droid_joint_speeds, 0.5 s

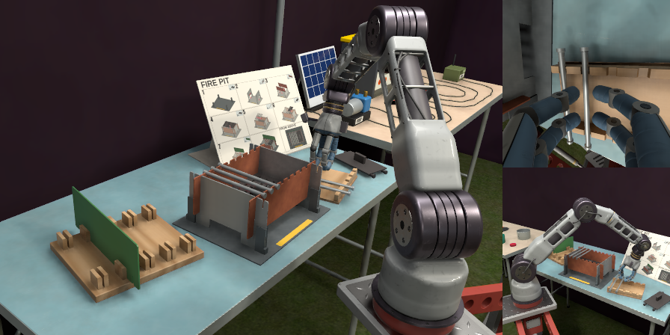R joints 106 42 84 12 71 28, 202 -558 73, 26 22 -94, -72 -60 -35, 15, tips 18 -15 147, 18 16 147, -18 15 147, -18 -15 147. Torso joints 293. Base. Camera 972 585 681, -39 -82 -42, -91 41 6

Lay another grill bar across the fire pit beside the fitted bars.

[-0.01, 0.02, 0.06, 0.01, -0.07, -0.02, 0.86, 0.000, -0.004, 0.000, 0.000, 0.005, 0.000, 0.000, 0.004, 0.000, 0.000, -0.004, 0.000, 0.000, 0.000, 0.000, 0.000]
